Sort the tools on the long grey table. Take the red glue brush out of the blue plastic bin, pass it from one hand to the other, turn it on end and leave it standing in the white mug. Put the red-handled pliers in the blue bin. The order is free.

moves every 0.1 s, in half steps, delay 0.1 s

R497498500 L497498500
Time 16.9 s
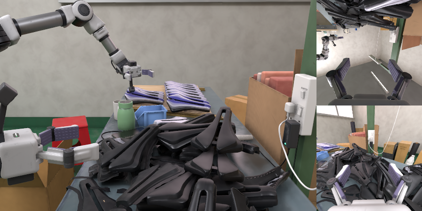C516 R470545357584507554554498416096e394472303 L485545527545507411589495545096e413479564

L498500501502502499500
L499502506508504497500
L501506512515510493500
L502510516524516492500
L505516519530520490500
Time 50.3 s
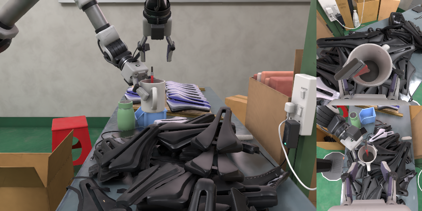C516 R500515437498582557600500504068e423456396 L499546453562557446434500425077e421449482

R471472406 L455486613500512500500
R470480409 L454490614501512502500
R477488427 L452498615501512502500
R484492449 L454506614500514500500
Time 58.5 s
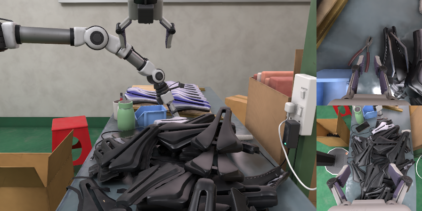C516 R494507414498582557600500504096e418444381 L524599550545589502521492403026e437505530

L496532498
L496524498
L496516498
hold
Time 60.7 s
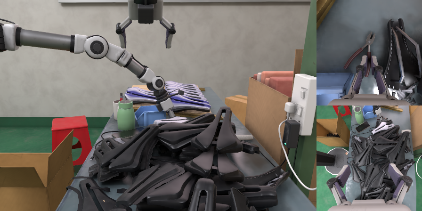C516 R494507414498582557600500504096e418444381 L524606549544590502520492402010e436514529

L500456497
L500438497
L498418497
L496408498
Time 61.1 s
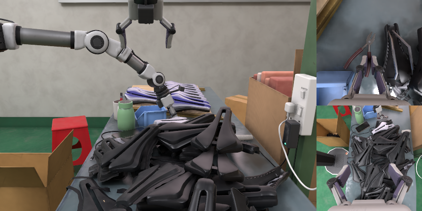C516 R494507414497582557600501504096e418444381 L524600549544590502520492402010e437507529

L486408501497500500500
L473418508493498500500
L446440519483498501500
L422462530474498500500
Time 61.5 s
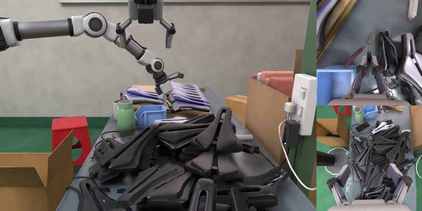C516 R494507413497582557600501504096e418444381 L523584550545589500520490403010e435490532

L401480538467498500500
L392488543464496500500
L390492541464496500500
L398494538466496498500
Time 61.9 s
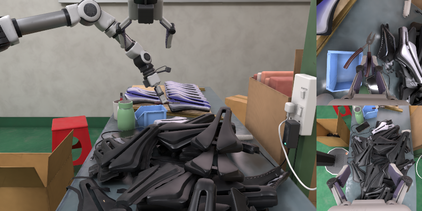C516 R494507414497582557600501504096e418444381 L506579556545588485522472407010e425478548

L419494529472498499500
L442494520480498500500
L470496510
L487498503
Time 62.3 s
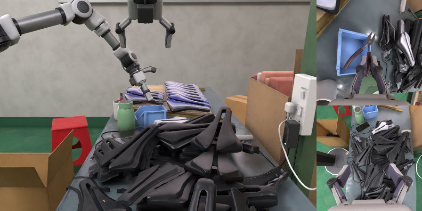C516 R494507414498582557600500504096e418445381 L491578563547583469524455414010e412476563

hold
L498498497500500500500
R496498498
L497496500
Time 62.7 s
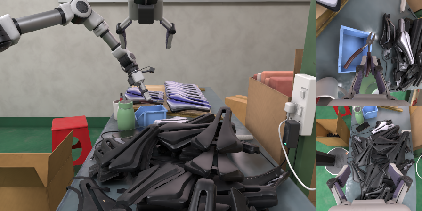C516 R494507414497582557600501504096e418445381 L490579563546583468524454415010e411476565

L497500500
L497508500502500499500
L496522498504502499500
L494538499506502498500
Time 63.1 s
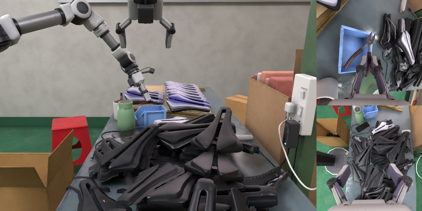C516 R494507414498582557600500504096e418445381 L490580563547583469524454414010e411477564

L496552501
L497560500
L497558500
L497552500
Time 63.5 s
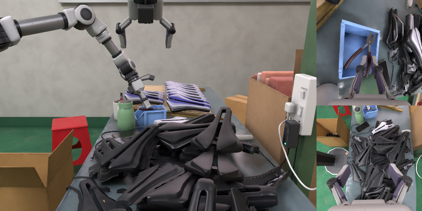C516 R494507414498582557600500504096e418445381 L489590563547583470523456413010e415483563

L497542500
L496532498
L496524498
L498516497
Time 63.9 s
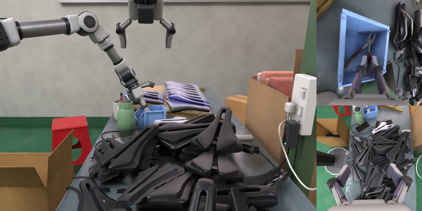C516 R494507414498582557600500504096e418444381 L489599564547583470523456413010e419490560

L499508498
hold
hold
hold
L496496498502500499510
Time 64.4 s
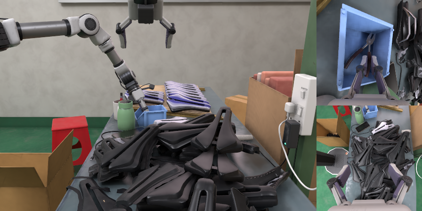C516 R494507414498582557600500504096e418444381 L489601564547583470523456413010e420492560

L498496497502500499509
hold
hold
L497492500
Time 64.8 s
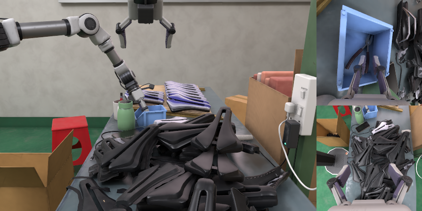C516 R494507413498582557600500504096e418445381 L489601563547583471523456413019e420492560

L497482500
L497462500
L498436497
L498414497
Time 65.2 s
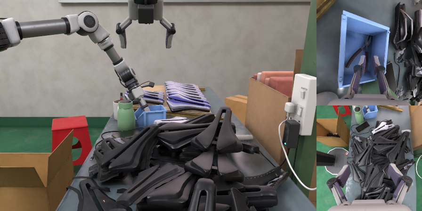C516 R494507414497582557600501504096e418445381 L489597564547583471523456413019e419490560

L498398497
L493390500500500500540
L485386507500500500540
L471392515500500503540
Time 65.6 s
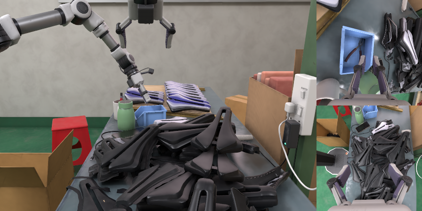C516 R494507413497582557600501504096e418445381 L489578564548583471523456413019e411477565

L458396525500500503540
L452414527498500501540
L460434523500500500540
L473462514501500502540
